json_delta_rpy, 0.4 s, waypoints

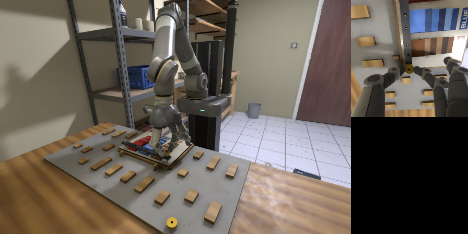R 583 135 82, 0 0 -100, -99 12 0, 20, tips 0 -23 176, 30 94 177, 0 20 178, -30 95 176. Base. Camera 1014 457 408, -79 -51 -35, -53 85 -3

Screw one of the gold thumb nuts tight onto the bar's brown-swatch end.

{"arm": {"position": {"x": 0.0, "y": 0.2, "z": -4.5}, "rotation": {"roll": 0.0, "pitch": -0.1, "yaw": 0.0}, "grip": 0.03, "thumb": {"thumb_x": 0.0, "thumb_y": 8.4, "thumb_z": -2.8}, "index": {"index_x": 0.0, "index_y": -0.1, "index_z": 0.1}, "middle": {"middle_x": 0.0, "middle_y": -10.6, "middle_z": -3.4}, "ring": {"ring_x": 0.0, "ring_y": 0.0, "ring_z": -0.8}}, "base": {"forward": 0.7, "left": 0.0, "turn_left": 0.0}}
